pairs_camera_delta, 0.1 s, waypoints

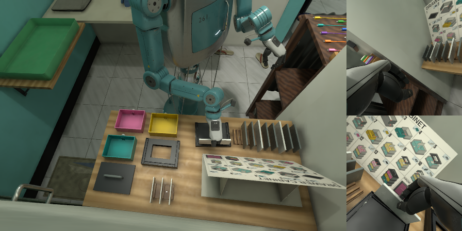R 193 112 830, 11 49 87, -3 87 -49, 2, tips 16 38 124, 21 55 125, 4 55 126. L 452 -236 840, 16 49 86, -80 -45 41, 16, tips 15 -31 124, 21 -62 125, 4 -62 125. Base. Camera 878, -6 -48 -88

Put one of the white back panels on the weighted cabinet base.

R: position x=+0 y=+0 z=+0 rotation rx=+0.0 ry=+0.0 rz=-0.1 grip=-2 thumb thumb_x=+2 thumb_y=+15 thumb_z=-6 index index_x=-1 index_y=-10 index_z=-4 middle middle_x=+0 middle_y=-5 middle_z=-2 | L: position x=+0 y=+0 z=+0 rotation rx=-0.2 ry=+0.2 rz=-0.2 grip=+1 thumb thumb_x=+0 thumb_y=+0 thumb_z=+0 index index_x=+0 index_y=+0 index_z=-1 middle middle_x=+0 middle_y=+0 middle_z=+0 | base forward=+0 left=+0 turn_left=+0.0
